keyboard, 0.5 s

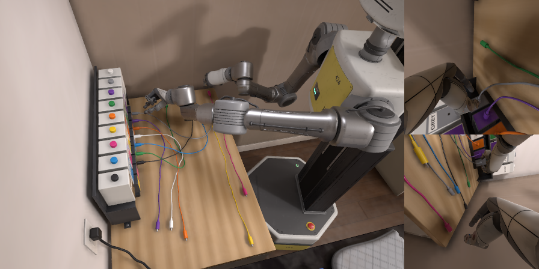R 83 884 1006, -14 74 66, -98 0 -21, 11, tips 15 31 134, 16 70 136, 7 47 80, -11 44 71. L -213 886 819, -79 55 -28, 25 -14 -96, 11, tips 15 -32 134, 16 -71 135, 7 -47 71, -11 -45 65. Base. Camera 966, 4 79 61, 100 -4 0

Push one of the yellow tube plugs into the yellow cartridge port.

L> d73 r23 s82 i1 q14 l2 index 0 1 0 middle 0 1 4 ring 0 0 3
